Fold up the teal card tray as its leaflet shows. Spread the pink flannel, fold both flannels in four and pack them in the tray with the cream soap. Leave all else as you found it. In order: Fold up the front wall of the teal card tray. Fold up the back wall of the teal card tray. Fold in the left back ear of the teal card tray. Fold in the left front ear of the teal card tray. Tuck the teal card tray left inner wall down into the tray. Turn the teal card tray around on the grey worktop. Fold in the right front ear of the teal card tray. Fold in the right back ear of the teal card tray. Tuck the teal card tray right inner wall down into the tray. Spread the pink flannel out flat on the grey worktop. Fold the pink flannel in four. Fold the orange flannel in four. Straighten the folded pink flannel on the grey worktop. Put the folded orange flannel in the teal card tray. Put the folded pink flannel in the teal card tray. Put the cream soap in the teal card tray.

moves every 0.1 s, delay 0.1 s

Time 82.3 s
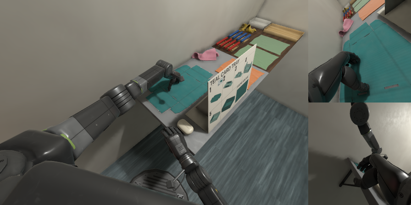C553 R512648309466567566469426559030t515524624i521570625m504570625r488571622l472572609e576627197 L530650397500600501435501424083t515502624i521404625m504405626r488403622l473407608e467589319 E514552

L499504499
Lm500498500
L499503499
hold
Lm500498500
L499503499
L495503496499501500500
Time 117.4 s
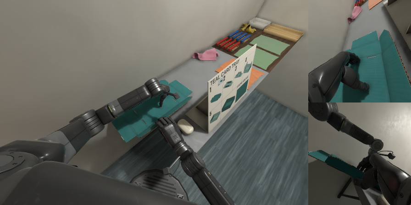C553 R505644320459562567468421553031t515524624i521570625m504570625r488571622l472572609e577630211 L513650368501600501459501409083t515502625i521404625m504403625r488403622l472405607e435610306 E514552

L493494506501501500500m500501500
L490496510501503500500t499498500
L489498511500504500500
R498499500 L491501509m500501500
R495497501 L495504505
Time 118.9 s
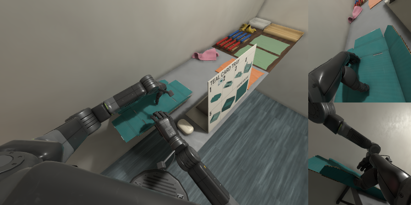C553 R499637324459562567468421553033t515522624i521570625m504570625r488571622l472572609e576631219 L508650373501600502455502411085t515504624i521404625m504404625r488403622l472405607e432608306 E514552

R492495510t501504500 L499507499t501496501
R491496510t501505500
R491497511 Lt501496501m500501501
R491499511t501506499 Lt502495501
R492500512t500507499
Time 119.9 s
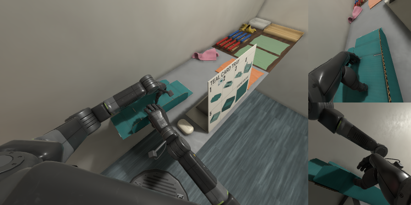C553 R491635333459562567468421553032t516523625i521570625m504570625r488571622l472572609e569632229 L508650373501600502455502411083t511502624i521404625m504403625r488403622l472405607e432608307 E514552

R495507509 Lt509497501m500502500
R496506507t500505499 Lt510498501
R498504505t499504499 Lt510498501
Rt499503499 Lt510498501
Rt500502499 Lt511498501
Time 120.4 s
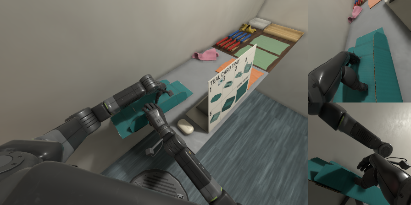C553 R488638336459562567468421553028t515526624i521570625m504570625r488571622l472572609e566633231 L508650373500600501455501411082t512501624i521404625m504405625r488403622l472405607e432608307 E514552

Rt500501499
Rt500500499 Lt511499500
R502500500t500499500 L501508497501499499500t511499500
R503498498
R506497496t500499501 Lm500500501
R508495493 Lm500499500
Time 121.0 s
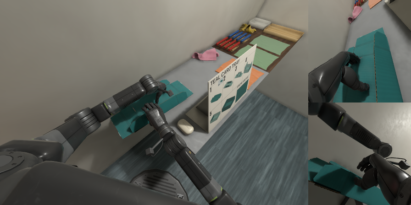C553 R489637336459562567468421553029t515526623i521570625m504570625r488571622l472572609e566632231 L508650373501600502455502411082t516502624i521404625m504405625r488403622l472405607e432608307 E514552

R510494491t500499501
R511495489t500499501 Lm500498500
R512497489 Lt507498501
R512499488
R512500488t499501500
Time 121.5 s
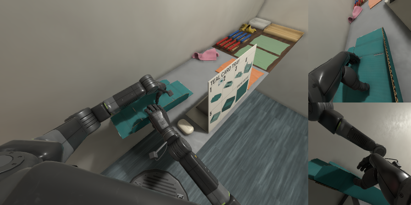C553 R493635331459562567468421553031t516523625i521570625m504570625r488571622l472572609e571632227 L508650373501600502455502411083t517502624i521404625m504405625r488403622l472405607e432608306 E514552

R512502488 Lt506499501m500499500
R511503490 Lt506499500
R509504492
R505502495 Lt505499500
hold
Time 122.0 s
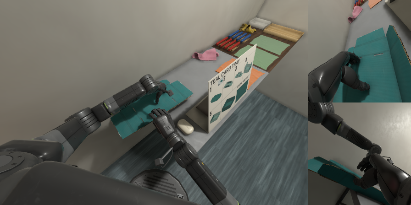C553 R498636326459562567468421553031t515524625i521570625m504570625r488571622l472572609e575631221 L508650373501600501455502411084t516502625i521404625m504404625r488403622l472405607e432608307 E514552

R501500500
hold
Lm500501500
Lt504498500
hold
R500500501
R498502503498500499500e504499508
R495502506497500498500e505498516 Lm501501500
R493501510495500497500e506498522 Lt504498501
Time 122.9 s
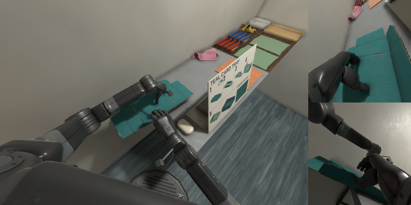C553 R498636325459562567467422553031t515524625i521570625m504570625r488571622l472572609e576631221 L508650373501600502455502411084t516502624i521404625m504404625r488403622l472405607e432608306 E514552

R492498511496500498500e502498522
R492495511
R493494511499500500500
R492495511t501500499 Lt504498500
R492496512t501501499
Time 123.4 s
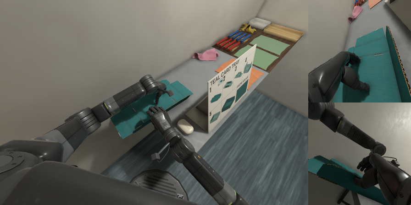C553 R494636330461567564465426557032t514523625i521570625m504570625r488571622l472572609e576630230 L508650373501600501455502411083t515502625i521404625m505404625r488403622l472405607e432608306 E514552

R491498512 Lm499500500
R492499513t501504499 Lt504498501
R491501512
R492502512t502506499 Lt504498501
R492504512
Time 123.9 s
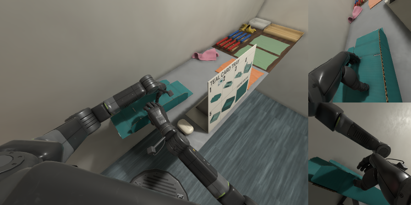C553 R490635335461567563465426557035t514520624i521570625m504570625r488571622l472572609e573630236 L508650373501600501455502411083t515502624i521404625m504404625r488403622l472405607e432608306 E514552

R492505512t502507499
R492507511t502508500
R493509510
R494511510
R495513510
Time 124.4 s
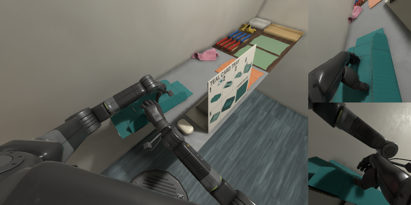C553 R487637339461567563465426557030t515524624i521570625m504570625r488571622l472572609e568631240 L508650373501600501455502411083t515502625i521404625m504404625r488403622l472405607e432608307 E514552

R495516511
R494518511t501502500 Lt506500500
R494518512t501500501 Lt507501500
R495517512t501498501
Rt502496502 L499509501t507501500m501500501
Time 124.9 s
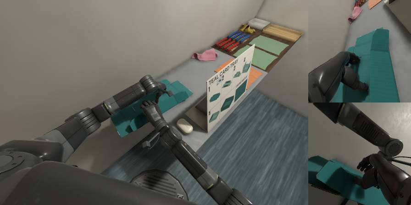C553 R485640342461567563465426557025t515529623i521570625m504570625r488571622l472572609e565631242 L508650374501600502455502411082t513501624i521404625m503404625r488403622l472405607e431608308 E514552

Rt502494502 Lt507501500
Rt502493503
R495514512t502492504 Lt506500500m501499501
R495514512t502491504
R496511511t502490504
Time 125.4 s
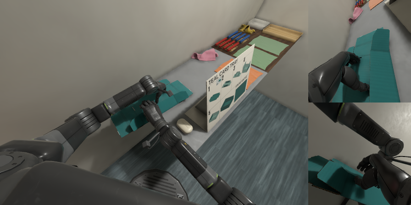C553 R484641343461567563465426557025t515529622i521570625m504570625r488571622l472572609e565631244 L508650375501600503455503411083t516503624i521404625m504405625r488403622l472405607e431608309 E514552

R497508510t502488503
R499504508t503488503 Lt504499501
R501500504t503488503 Lm500498500
R503497499t502489502 Lt503498501
R506495494 Lt502497501
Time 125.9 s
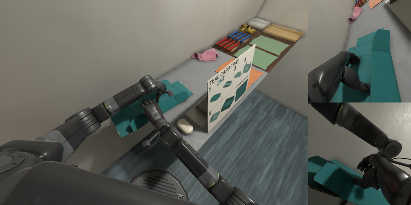C553 R485638342461568563465426558030t516525625i521570625m504570625r488571622l472572609e567630243 L508650374501600502455502411085t518504624i521404625m505404626r488403622l472405607e431608307 E514552

R508494490t501491501 Lt501496500
R510493488 Lt500495500
R511495487t500497500 Lt499496500
R512497486t499500499 Lt499495501
R511499487t498502499 Lt499495501
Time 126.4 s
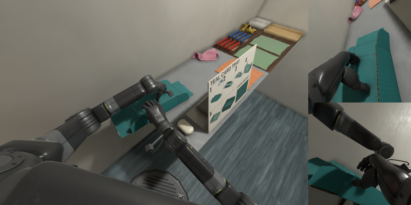C553 R489635336461567563465426557039t517516626i521570625m504570625r488571622l472572609e571631237 L508650373501600502455502411085t518504624i521404625m504403625r488403622l472405607e432608306 E514552

R511500487t498504499 Lt499495501
R510502487t498505499 Lt498495501
R510504487t499505499
R508505489t500504499 Lm500501500
R506505493 Lt498494501
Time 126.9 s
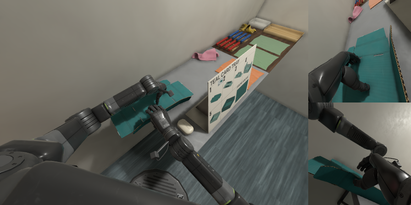C553 R494636330461567564465426557034t515521625i521570625m504570625r488571622l472572609e576631230 L509650373501600502456502410085t517503624i521404625m504403625r488403622l472405607e432608306 E514552

R503502497 Lt497494501
Rt500501500
hold
Lm500501501
hold
L498506499
L498503499t497493500m500501500
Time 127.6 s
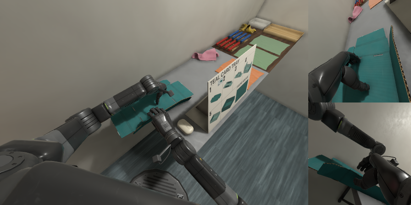C553 R496637328461567564465426557031t515524624i521570625m504570625r488571622l472572609e577631227 L509650373501600502456502410084t516503625i521404625m504403625r488403622l472405607e432608306 E514552

L498499500m500502500
L499494500
R500500500 L497490499501501499500
L495488495502503497500t501503500m500499500
L487489489504506495500t502500500i500504500m500504500r500505500l500502501
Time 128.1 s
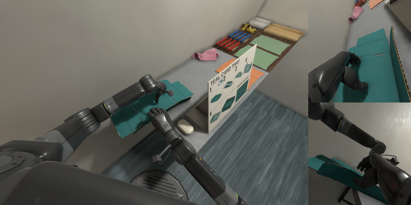C553 R496637327461567563465426557031t515524624i521570625m504570625r488571622l472572609e577630227 L508648372501600502455502411077t513497625i521404625m504405626r488403622l472405607e431608306 E514552

L479490482505508493500t502494500m500502499
L474489478505509492500t501499500i500501500m500501500r500502500l500502501
L475484478506508492500t500498500i500504500m500504500r500504500l500503501
L476481479506509492500t500495500i500505500m500503500r500506500l500505502
L478481479507509492500t500499500i500501500m500502500r500502500l500501500e456486481
